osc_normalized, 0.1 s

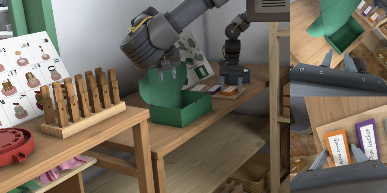R 496 -397 755, -1 21 -98, 100 8 0, 78. L 486 124 955, 29 -46 -84, -81 -59 5, 36. Base. Camera -420 1337 1331, 62 -73 -28, -78 -62 -10

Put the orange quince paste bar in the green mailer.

[-0.001, -0.001, -0.004, 0.000, 0.000, 0.000, -0.36, 0.000, 0.000, 0.000, 0.000, 0.000, 0.000, 0.35, 0.000, 0.000, 0.000]
